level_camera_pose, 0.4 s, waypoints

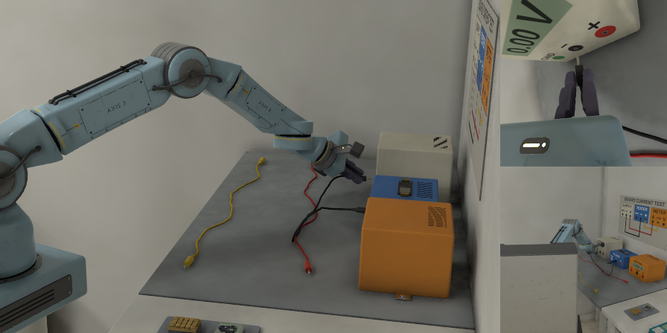R 248 578 1767, 77 58 25, -17 57 -81, 10. Base. Camera 1417, 0 30 95, 100 -1 0
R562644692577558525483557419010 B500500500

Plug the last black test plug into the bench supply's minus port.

R563644692577558525484557419000
